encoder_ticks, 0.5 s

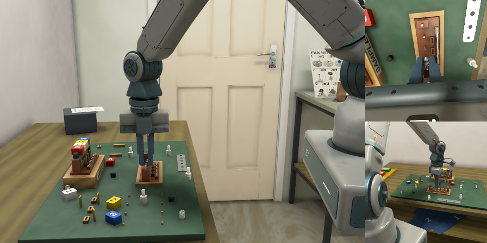R joints -28 44 -36 107 38 42 48, 556 8 57, 0 0 -100, -98 -21 0, 10. Torso joints 522. Base. Camera 347 778 354, 15 -96 -25, -99 -15 0
1730,2552,1639,3263,2478,2522,2597,10,522,0,0,2048

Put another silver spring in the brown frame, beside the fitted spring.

1742,2569,1655,3263,2492,2503,2587,9,522,0,0,2048
